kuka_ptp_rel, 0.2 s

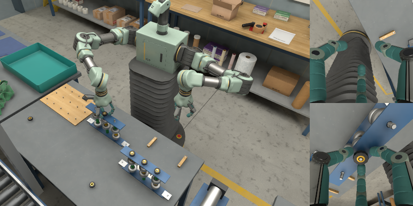R joints 106 15 -109 83 -100 93 33, 542 -48 168, 0 0 -100, -100 -6 0, 35, tips 0 -26 147, 22 13 147, -22 13 147. L joints 111 68 -94 123 -117 122 9, 376 332 238, 0 0 -100, 100 -9 0, 60, tips 0 37 146, 33 -19 146, -33 -19 147. Torso joints 351. Base. Camera 1182 602 1136, -63 -33 -70, -51 86 5

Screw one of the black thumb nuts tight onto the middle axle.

R: PTP_REL {A1 0.53, A2 -0.28, A3 -0.94, A4 -0.22, A5 1.07, A6 -0.78, A7 -23.74}
R: GRIP(35.1)
L: GRIP(59.8)
